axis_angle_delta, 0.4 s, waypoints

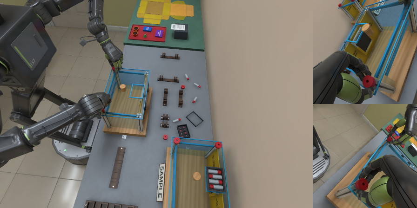R 421 -182 212, -1 -1 -100, -23 97 0, 19, tips 15 30 124, 24 65 125, 6 63 125, -10 40 63, -21 39 57. L 422 96 213, 0 2 -100, -80 60 1, 19, tips 15 -26 124, 24 -62 126, 6 -59 125, -10 -40 64, -22 -39 58. Base. Camera 701 -570 892, -3 55 -83, 100 9 3

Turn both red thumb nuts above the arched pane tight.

right position: 0.0 0.0 0.0; rotation: 0.00 0.00 -1.00 42.8; gripper: 0.5; thumb: 0.2 1.9 -0.7; index: -0.2 -1.1 -0.3; middle: -0.1 -0.9 -0.4; ring: 0.0 0.0 -0.5; little: 0.0 0.1 -0.4
left position: 0.1 0.0 0.0; rotation: 0.00 -0.01 -1.00 34.6; gripper: 0.4; thumb: 0.2 -2.1 -0.6; index: -0.2 1.3 -0.4; middle: -0.1 0.8 -0.4; ring: 0.0 0.0 -0.5; little: 0.1 -0.1 -0.3
base: 0.0 0.0 0.0
